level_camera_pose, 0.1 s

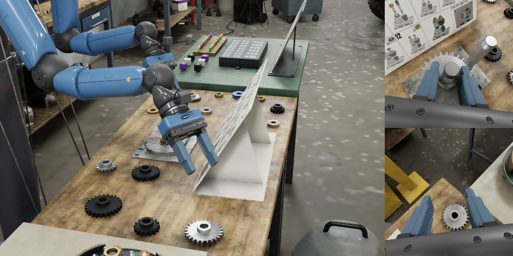R 10 540 961, 43 68 -59, -81 0 -59, 54. L -80 559 1470, 36 68 -64, -87 0 -49, 33. Base. Camera 734, -1 43 91, 100 2 0
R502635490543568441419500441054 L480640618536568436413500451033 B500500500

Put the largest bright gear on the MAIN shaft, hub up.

L480648618536568436413500451000
